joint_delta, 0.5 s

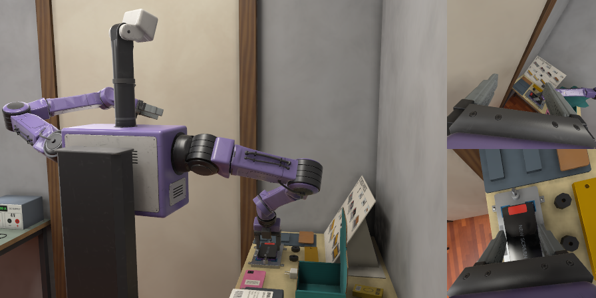R joints 51 74 96 111 34 52 31, 485 -327 842, 42 6 -91, 14 -99 0, 66. L joints 146 69 53 115 132 35 -26, 533 151 1332, 54 -78 -32, -77 -61 20, 94. Torso joints 834. Base. Camera -1095 -721 1446, 93 34 -14, 34 -94 -1

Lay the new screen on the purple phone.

R496495499493497495504496 B500500500
